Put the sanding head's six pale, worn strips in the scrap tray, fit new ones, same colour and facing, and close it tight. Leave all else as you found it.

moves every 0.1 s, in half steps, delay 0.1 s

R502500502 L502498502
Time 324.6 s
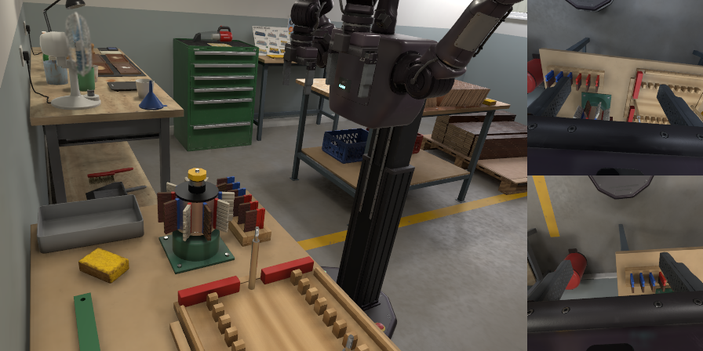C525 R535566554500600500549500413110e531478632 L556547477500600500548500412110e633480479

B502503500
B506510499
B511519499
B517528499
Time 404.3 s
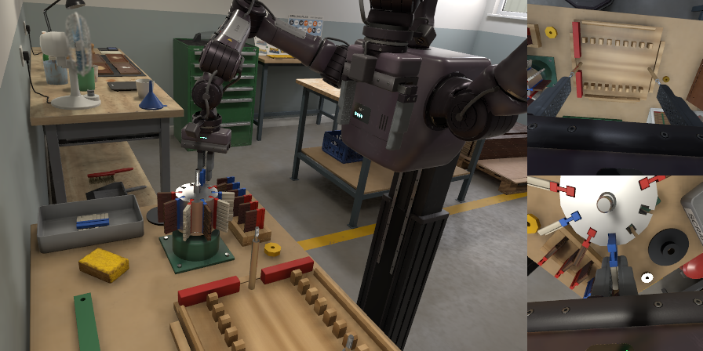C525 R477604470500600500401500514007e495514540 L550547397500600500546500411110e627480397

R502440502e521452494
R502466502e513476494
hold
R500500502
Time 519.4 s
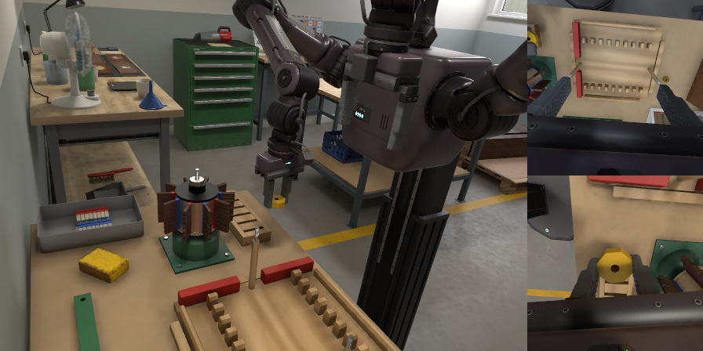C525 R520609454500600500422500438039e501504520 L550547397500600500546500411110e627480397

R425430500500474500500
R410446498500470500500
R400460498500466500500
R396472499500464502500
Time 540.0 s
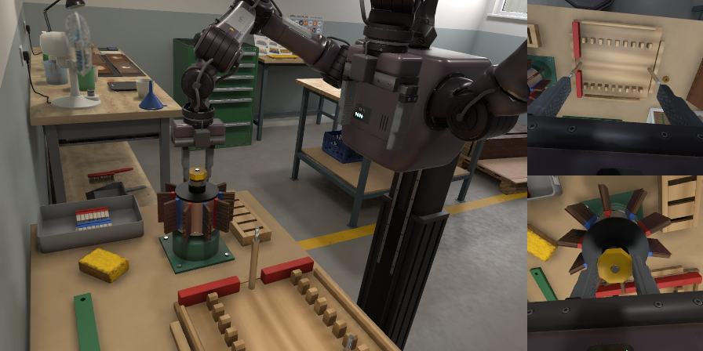C525 R474599452500600500598500519040e497511522 L550547397500600500546500411110e627480397

R501498504500600500500
R501498504500602500500e501502494
R501498504500602500500
R501498504500602500500e501500492
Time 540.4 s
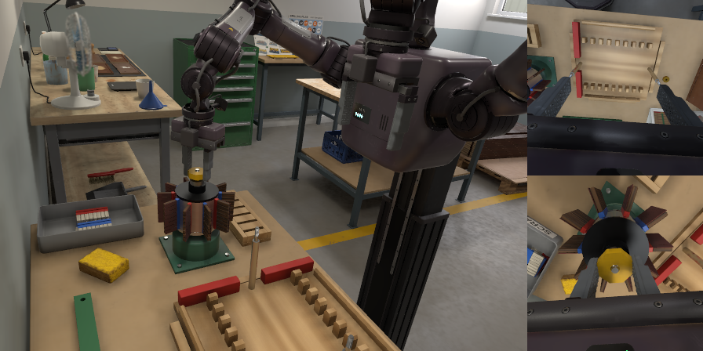C525 R474599452500600500588500452040e497511522 L550547397500600500546500411110e627480397

R501498504500602500500
R501498504500602500500e493514497
R501498504500578500500
R501498504500536500500
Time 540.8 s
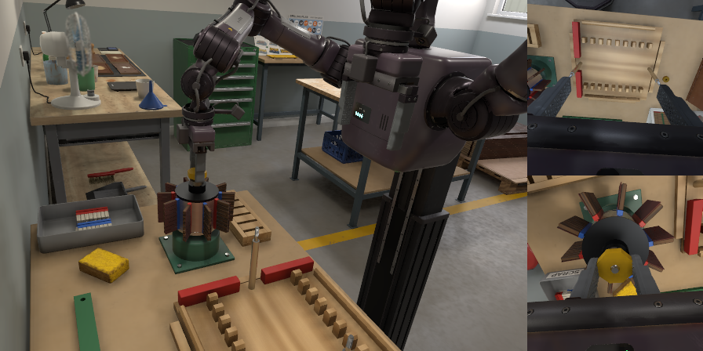C525 R474599452500600500521500402040e496513522 L550547397500600500546500411110e627480397

hold
hold
R501498504500500500511
hold
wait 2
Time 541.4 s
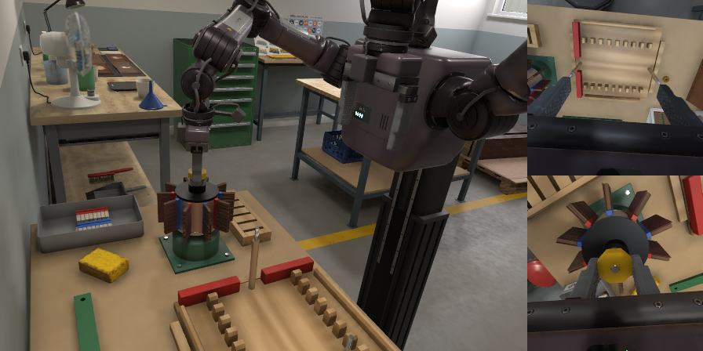C525 R474599452500600500512500401039e496514522 L550547397500600500546500411110e627480397

hold
hold
R502500502500492500500
R502500502500456500500
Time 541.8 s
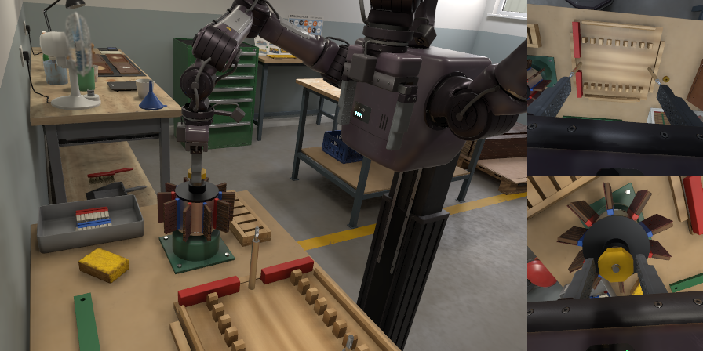C525 R474599452500600500515500401050e496514522 L550547397500600500546500411110e627480397

R502498502500418500500e511484492
R502498502500400500500
R502498502500398500500e512478490
R502498502500398498500
